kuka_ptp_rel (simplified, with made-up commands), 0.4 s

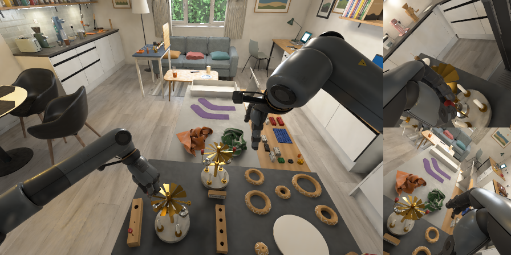R joints 66 57 -36 110 -121 96 -126, 538 -91 484, 0 0 -100, 100 0 0, 96, tips 17 -13 122, 29 106 123, 6 107 125, -18 107 121. L joints 19 58 -24 108 100 -87 -75, 449 230 223, -3 -3 -100, 34 94 -4, 7, tips 17 -34 123, 24 -57 124, 6 -57 125, -14 -42 56. Torso joints 845. Base. Camera 135 15 792, 78 14 -62, 17 -98 0

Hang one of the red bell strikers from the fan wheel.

L: PTP_REL {A1 0.12, A2 0.08, A3 0.13, A4 0.09, A5 0.16, A6 -0.14, A7 0.17}
L: GRIP(10.8)
L: SET_thumb({thumb_x -1.2, thumb_y 14.1, thumb_z 3.3})
L: SET_index({index_x 0.1, index_y -7.8, index_z 1.2})
L: SET_middle({middle_x 0.0, middle_y -8.9, middle_z 2.4})
